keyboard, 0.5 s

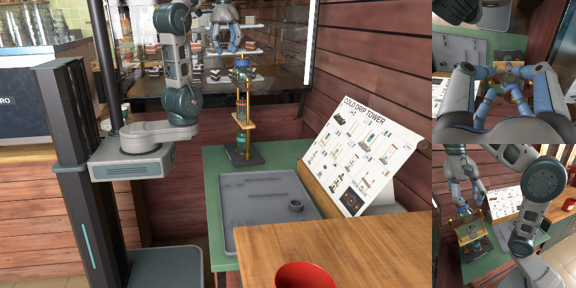R 31 136 1215, 1 100 0, 57 -1 82, 55, tips 0 -37 157, 37 0 157, 0 37 157, -37 0 158. Camera 625, -2 41 91, 100 4 0

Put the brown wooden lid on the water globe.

> a33 f1 s22
